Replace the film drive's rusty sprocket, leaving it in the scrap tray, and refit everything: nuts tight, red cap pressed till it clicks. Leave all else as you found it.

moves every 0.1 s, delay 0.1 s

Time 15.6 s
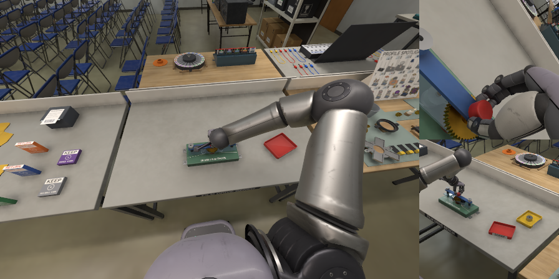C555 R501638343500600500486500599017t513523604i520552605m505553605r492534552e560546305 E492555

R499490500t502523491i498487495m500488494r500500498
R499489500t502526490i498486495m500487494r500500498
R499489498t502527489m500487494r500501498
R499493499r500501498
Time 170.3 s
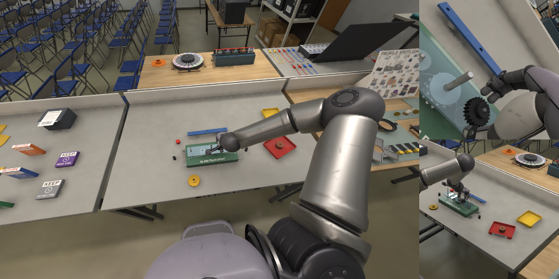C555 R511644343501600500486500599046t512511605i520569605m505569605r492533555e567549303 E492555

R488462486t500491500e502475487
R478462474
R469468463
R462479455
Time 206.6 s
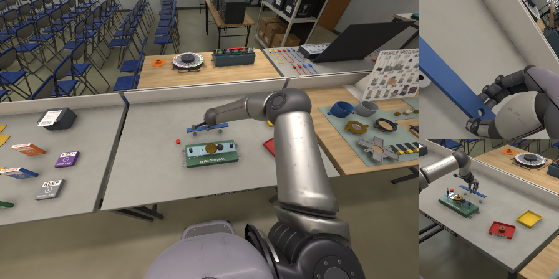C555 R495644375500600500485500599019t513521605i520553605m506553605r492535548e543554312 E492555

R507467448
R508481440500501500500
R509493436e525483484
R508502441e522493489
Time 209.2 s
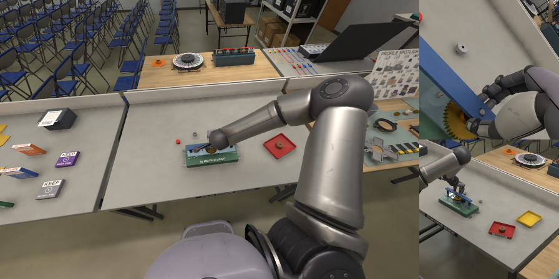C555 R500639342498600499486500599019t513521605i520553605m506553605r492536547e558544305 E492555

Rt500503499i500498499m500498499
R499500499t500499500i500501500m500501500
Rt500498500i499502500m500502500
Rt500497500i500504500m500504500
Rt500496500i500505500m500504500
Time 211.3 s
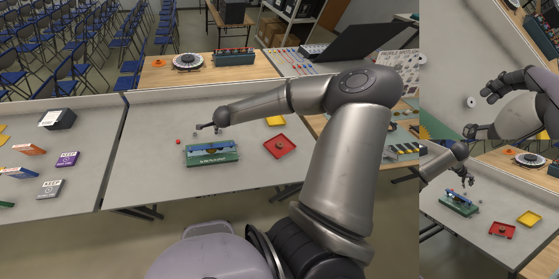C555 R506625359499600500498500600037t513515605i520564605m506565605r492534555e559537301 E492555

R520528555501510499500
R514547541501510499500
R509559527501510499500
R504561514501509500500
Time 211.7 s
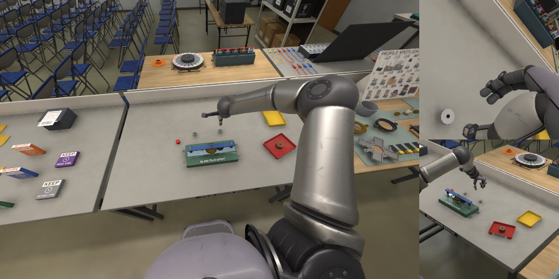C555 R513634376500600500510500600037t513515605i520564605m506565605r492534555e554545307 E492555

R502554506501507500500
R500536501
hold
hold
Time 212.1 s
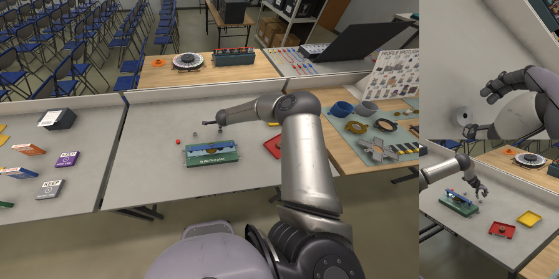C555 R514651379500600500517500599037t513515605i520564605m506565605r492534555e548557312 E492555

hold
hold
R499507499500501499500
R499514499
R499518499
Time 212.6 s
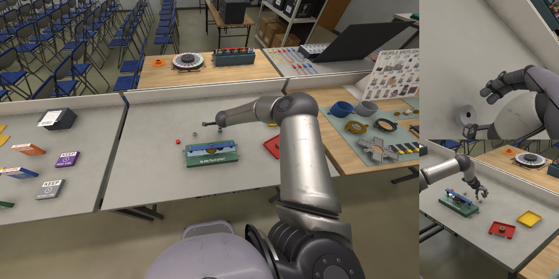C555 R513652379500600500517500599037t513515605i520564605m506565605r492534555e548558313 E492555

R499517498
R499510499
R499505498
R499501499
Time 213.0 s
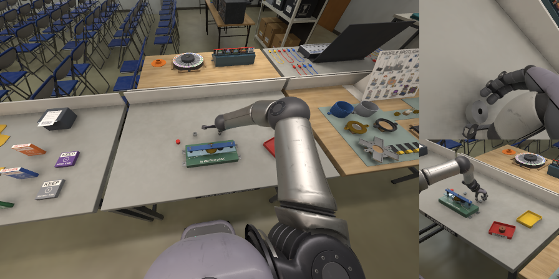C555 R513658378500600500518500598037t513515605i520564605m506565605r492534555e546562313 E492555

Rt500505500i500496500m500496500
Rt500506500i500495500m500495500
Ri500495500m500495500
Rt500505500i500495500m500495500
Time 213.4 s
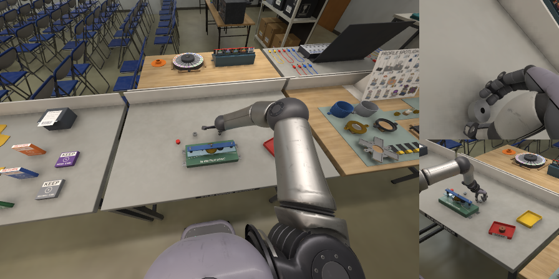C555 R513658378500600500518500598031t513518605i520561605m506562605r492534555e546563314 E492555

Rt500504500i500495500m500495500
Rt500504500i500495500m500495500
Rt500504500i500495500m500495500
Rt500501500i500499500m500499500
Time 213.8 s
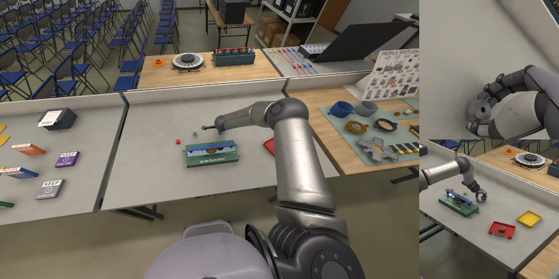C555 R513658378500600500518500598022t513522605i520556605m506556605r492534555e546563314 E492555

Rt501508498i500497499m500497499r500500499
Rt501515495i499495498m499495497r500500497
Rt502518494i499492497m499493496
Rt501516495m499492497
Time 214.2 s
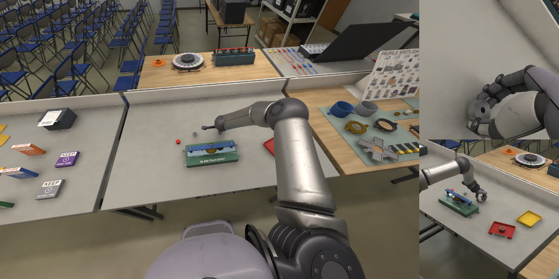C555 R513658378500600500518500598019t513524604i520555605m505555605r492534554e546563314 E492555

Rt501516495i499491497m500491497r500500498
Rr500500498
Rr500500498
hold
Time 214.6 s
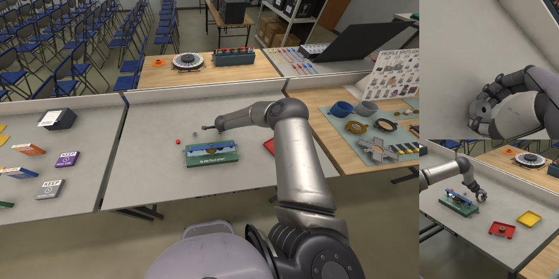C555 R513658378500600500518500598018t513525604i520554605m505555605r492534552e546563314 E492555

Ri498492498r500500498
R499491499500497500500
R500478498500492500500
R501462495500487500500r500501498e519473492
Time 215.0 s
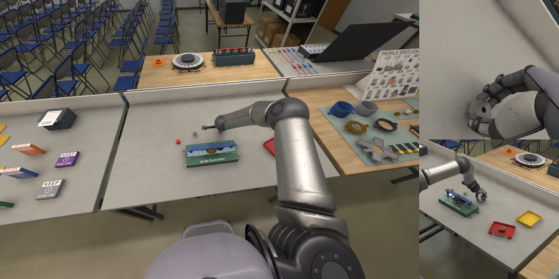C555 R513657378500600500516500599018t513525604i520554605m505555605r492534549e546562313 E492555

R502450491500483500500e526463486
R504444483500480500500e532458480
R507445474500478500500e536457475
R511454463500478500500r500501499e540462470
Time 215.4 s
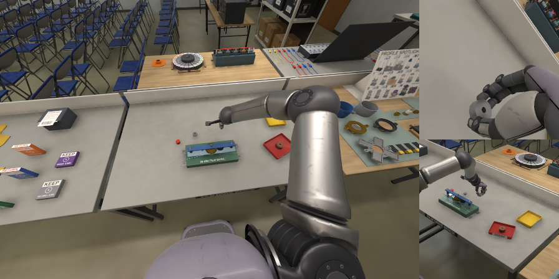C555 R514642375500600500497500600018t513525604i520554605m505555605r492535548e553552310 E492555

R515467453500477500500e544470467
R517481446499477500500e546480466
R518491442499478500500
R517498445499480500500
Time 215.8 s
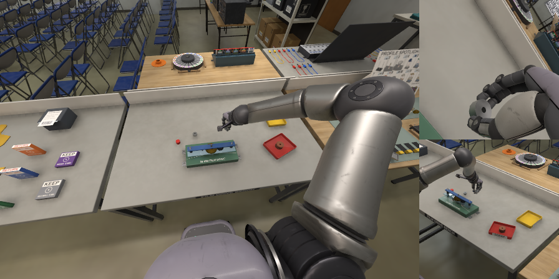C555 R520631361500600501472500596018t513525604i520554605m505555605r492536547e567541300 E492555

R514502452500483500500
R509503465500487500500
R504503479
hold
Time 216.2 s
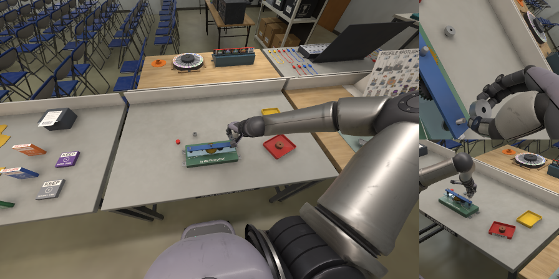C555 R524632347500600501455499589018t513525604i520554605m505555605r492536547e579540290 E492555

hold
hold
hold
R500500499499500500500
R501501498
